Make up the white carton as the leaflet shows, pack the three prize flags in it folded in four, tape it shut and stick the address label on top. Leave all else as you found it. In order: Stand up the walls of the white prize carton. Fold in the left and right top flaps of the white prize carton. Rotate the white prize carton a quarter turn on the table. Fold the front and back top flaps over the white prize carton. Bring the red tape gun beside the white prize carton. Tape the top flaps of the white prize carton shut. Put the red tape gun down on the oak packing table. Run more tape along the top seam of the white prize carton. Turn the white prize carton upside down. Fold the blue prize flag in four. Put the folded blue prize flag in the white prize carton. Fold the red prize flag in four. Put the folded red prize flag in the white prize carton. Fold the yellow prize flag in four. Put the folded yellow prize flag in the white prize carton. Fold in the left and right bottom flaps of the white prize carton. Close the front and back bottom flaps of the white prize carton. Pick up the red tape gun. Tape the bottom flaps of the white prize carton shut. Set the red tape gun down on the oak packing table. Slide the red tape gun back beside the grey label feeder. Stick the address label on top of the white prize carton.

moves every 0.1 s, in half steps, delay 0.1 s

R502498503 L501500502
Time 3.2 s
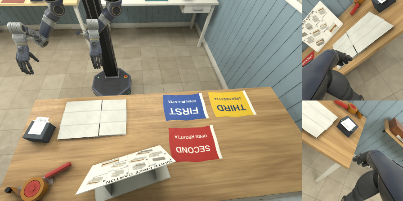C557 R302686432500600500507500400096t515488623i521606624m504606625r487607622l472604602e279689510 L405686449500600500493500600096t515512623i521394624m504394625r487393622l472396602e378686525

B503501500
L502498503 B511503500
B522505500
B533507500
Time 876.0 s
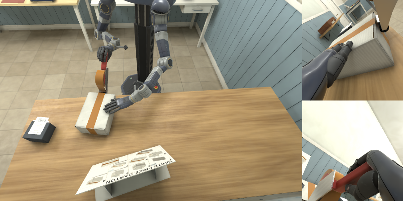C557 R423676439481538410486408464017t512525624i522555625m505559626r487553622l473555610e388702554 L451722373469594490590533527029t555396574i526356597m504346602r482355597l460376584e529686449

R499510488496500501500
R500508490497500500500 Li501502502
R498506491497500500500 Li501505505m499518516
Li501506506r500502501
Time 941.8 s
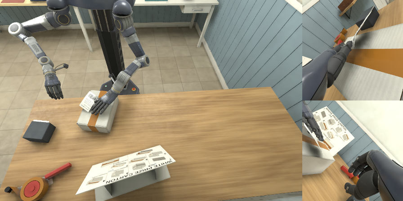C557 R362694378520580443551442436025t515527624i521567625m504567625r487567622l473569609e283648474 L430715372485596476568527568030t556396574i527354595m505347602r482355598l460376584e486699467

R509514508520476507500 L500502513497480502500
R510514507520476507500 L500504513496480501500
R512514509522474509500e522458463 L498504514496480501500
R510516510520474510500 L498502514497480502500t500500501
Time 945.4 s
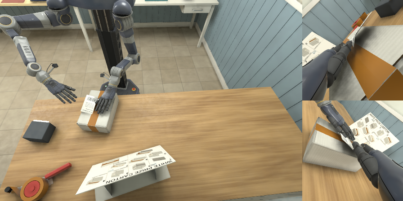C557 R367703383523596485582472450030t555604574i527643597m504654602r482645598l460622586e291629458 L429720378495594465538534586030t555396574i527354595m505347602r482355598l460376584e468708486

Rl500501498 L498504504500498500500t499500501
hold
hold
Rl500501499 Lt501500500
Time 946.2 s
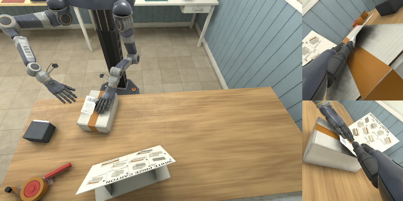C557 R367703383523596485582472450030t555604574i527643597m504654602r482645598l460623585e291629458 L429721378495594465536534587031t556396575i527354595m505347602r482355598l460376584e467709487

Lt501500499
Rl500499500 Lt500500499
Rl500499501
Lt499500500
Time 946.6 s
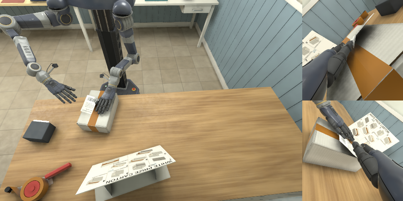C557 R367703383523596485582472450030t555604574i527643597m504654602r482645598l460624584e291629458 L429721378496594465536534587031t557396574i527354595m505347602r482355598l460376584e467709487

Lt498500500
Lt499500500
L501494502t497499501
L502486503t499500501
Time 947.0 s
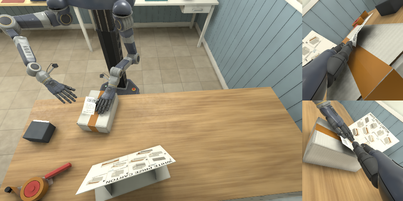C557 R367703383523596485582472450030t555604574i527643597m504654602r482645598l460623585e291629458 L429721378496594465536534587031t555396574i527354595m505347602r482355598l460376584e467709487

L502482503t499499501
L500482503t499499500
L500486503500496500500
L502492506500490500500t501500500
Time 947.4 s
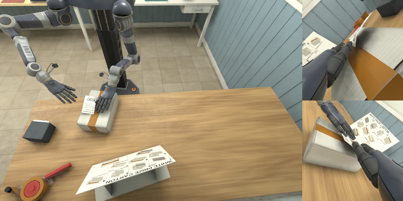C557 R367703383523596485582472450030t555604574i527643597m504654602r482645598l460623585e291629458 L429718378495594465536534587030t554396575i527354595m505347602r482355598l460376584e468708485

L502498509500486500500
L502500509500486500500t499500500
L500502507500490500500t499500500
L501506504t501500499
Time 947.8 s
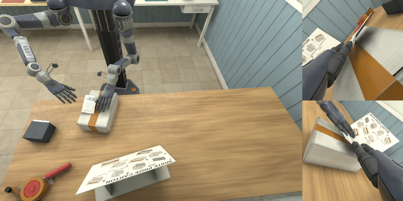C557 R367703383523596485582472450030t555604574i527643597m504654602r482645598l460623585e291629458 L429717379499594465528534590030t555396575i527354595m505347602r482355598l460376584e466709486

L501510502
L501512502
L501512502t501501500
L501510502
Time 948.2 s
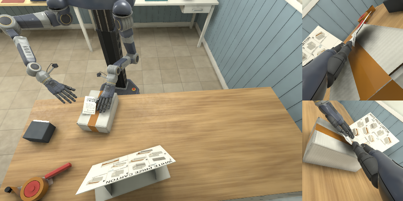C557 R367703383523596485582472450030t555604574i527643597m504654602r482645598l460623585e291629458 L429719380499594465526534590030t555396574i527354595m505347602r482355598l460376584e464709488

L501506502
Lt501500500
Lt500499500
L500500503t498499501
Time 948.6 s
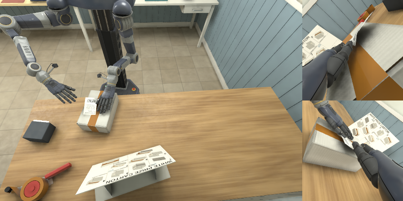C557 R367703383523596485582472450030t555604574i527643597m504654602r482645598l460623585e291629458 L429720379500594465526534590031t556397574i527354595m505347602r482355598l460376584e464709489

Lt499500500
hold
hold
Lt499500500
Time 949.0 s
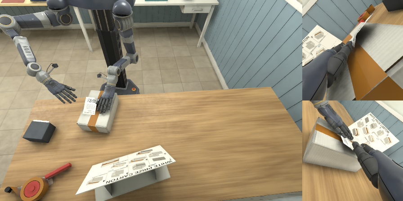C557 R367703383523596485582472450030t555604574i527643597m504654602r482645598l460623585e291629458 L429721380500594465526534590030t555396574i527354595m505347602r482355598l460376584e464709489

hold
R509502498500496500500 Lt500500501
R518508491499490498500e509532486
R523512485499486498500e514550482 L503500500500502500500t499500500e504500495
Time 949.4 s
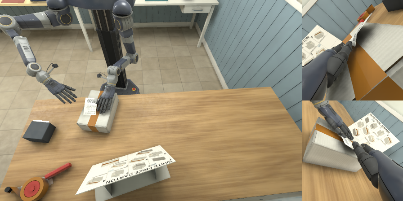C557 R368704383524596486583472451030t555604574i527643597m504654602r482645598l460623585e291629457 L429721380499594465526534590031t555396574i527354595m505347602r482355598l460376584e464709489

R525512483499486498500e517552479 L504500499498506501500t500500499e504496499
R525512483499488498500e520550480 L504498499498508501500e508494497
R523512485499488498500e523550480 L503498498500508500500e510496493
R523512485499486498500e527550479 L503500498500508500500t502501500
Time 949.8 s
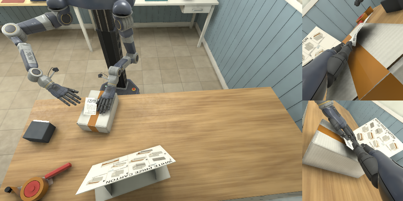C557 R373707379526596488587471460030t555604574i527643597m504654602r482645598l460623585e295640453 L430721379498594465530534589031t555396574i527354595m505347602r482355598l460376584e464709489

R525512483499486498500e530546480 L502500499500510500500t502501500
R525514483499488498500e533538477 L503498498500510500500t502501500
R523512485500488500500 L503498498500508500500t502501500
R518508491500490500500 L502498499500506500500
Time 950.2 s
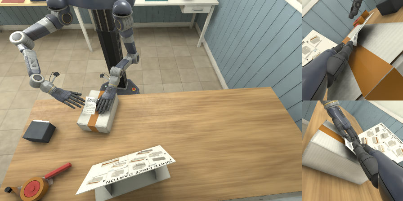C557 R378710375529595490590469469030t555604574i527643597m504654602r482645598l460623585e301650449 L430721378496594465536534587032t557397574i527354595m505347602r482355598l460376584e466708487

Lt495498500
Lt493497501
Lt493497501
Lt498499500
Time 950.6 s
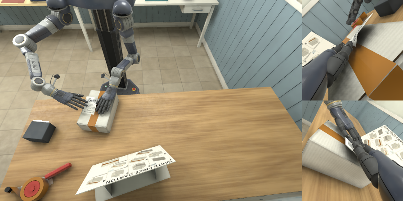C557 R381711373529595491591469473030t555604574i527643597m504654602r482645598l460623585e304651446 L430721378495594465539534586030t554396574i527354595m505347602r482355598l460376584e467708486

Lt499500500
Lt499500500
Lt501501500
Lt500500499
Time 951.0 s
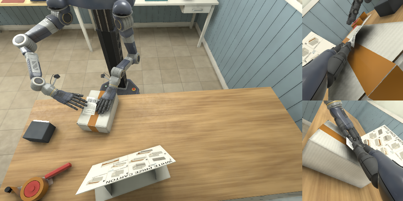C557 R381711373529595491591469473030t555604574i527643597m504654602r482645598l460623585e304651446 L430721378495594465538534586029t551395575i527354595m505347602r482355598l460376584e467708487

L500500503t501500499
hold
R501502502 L498502504t500499500
R501510502 L496502505t499500500
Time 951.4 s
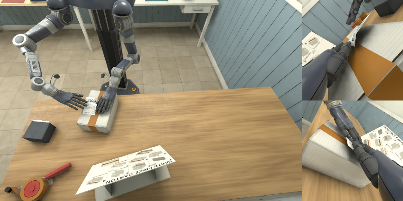C557 R381711373529595491591469473030t555604574i527643597m504654602r482645598l460623585e304651446 L430721378495594465538534586029t552395574i527354595m505347602r482355598l460376584e467708487

R501518502 L498502504
R500520500 L498500501t500501500
R500520503 Lt498500501
R500520503 Lt499499501
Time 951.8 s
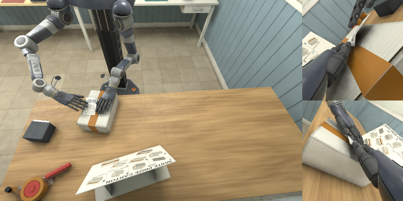C557 R381715373529595491591469473030t555604574i527643597m504654602r482645598l460623585e305654446 L429721378495594465538534586029t551395574i527354595m505347602r482355598l460376584e467708487

R501520502
R501518502 Lt498499500
R500518503 Lt499500500
R500514503 Lt502501500
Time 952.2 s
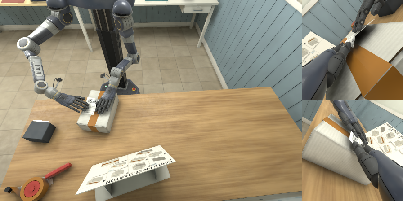C557 R381719373529595491591469473030t555604574i527643597m504654602r482645598l460623585e306657447 L429721378495594465538534586029t551394575i527354595m505347602r482355598l460376584e467708487

R501508502 Lt502501500
R501508502 Lt503501499
R501510502m500499500
R501510502 Lt503501499
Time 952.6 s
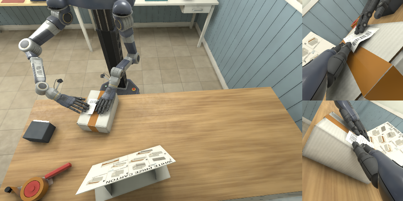C557 R381722373530595491591469473031t555604574i527644596m504655600r482645597l460623585e307659447 L429721378495594465538534586029t552395575i527354595m505347602r482355598l460376584e467708487

R501512502m500498503 Lt503500500
R500512503m500498502e505498494 Lt502500500
R500512503i500498503m500497504e505496494
R501512502i500497503m500496505r501498502e507498492
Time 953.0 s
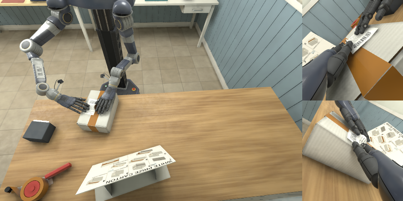C557 R381723373531595491591467473032t555604574i527645595m504656598r482647595l460623585e307660447 L429721378495594465538534586030t555396574i527354595m505347602r482355598l460376584e467708487

Ri500496504m500496505
Ri500496505m500494507r500497504
Rm500494508r500496504
Ri500495505m500494508r500496505 L501500502
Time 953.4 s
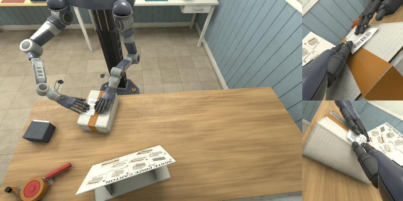C557 R381723373532594490590467474032t555604574i527645594m504656598r482647595l460623585e307661447 L429721378495594465538534586030t555396574i527354595m505347602r482355598l460376584e467708487

Ri500497504
Ri500496504r500496505
Ri500495505m500493507
L504498502
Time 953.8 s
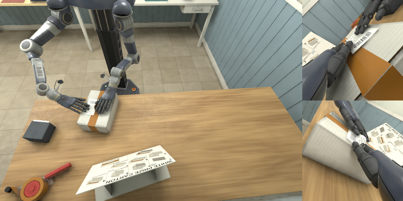C557 R381723373532594490590466474032t555604574i527645596m504656600r482646596l460623585e307661447 L429721378495594465538534586030t555396574i527354595m505347602r482355598l460376584e467708487

L508496504
Ri500495505m500492508 L512496506
L515496506
Ri499495506m500492508 L516494505
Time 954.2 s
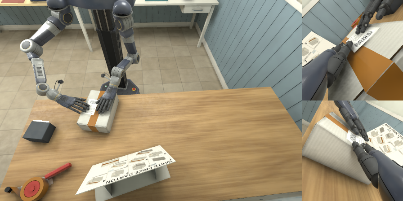C557 R381723373533594490590466474031t555604574i527644596m504655600r482645597l460623585e307661447 L431721379495594465538534586030t555396574i527354595m505347602r482355598l460376584e466709488

Ri499495506m500492508 L520492503
L521492501
Ri500496505m500492509 L521492501
Rm500491509r501497503 L521492501
